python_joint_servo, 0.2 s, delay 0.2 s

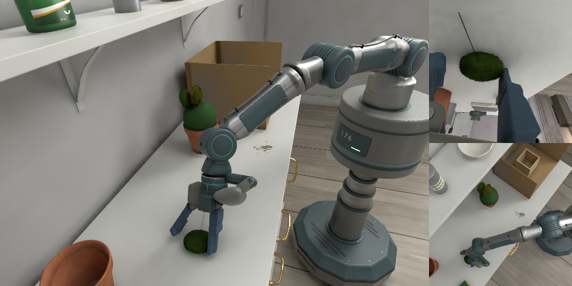R joints -7 76 35 28 48 -46, 874 195 19, 32 39 -86, -64 76 11, 90. Torso joints 237. Camera 994 545 563, -33 -76 -56, -90 43 -6
arm.servo_j([-0.127, 1.334, 0.619, 0.481, 0.845, -0.798])
arm.gripper.move(0.090)
torso.move(0.237)

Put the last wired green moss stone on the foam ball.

arm.servo_j([-0.128, 1.339, 0.609, 0.478, 0.849, -0.794])
arm.gripper.move(0.066)
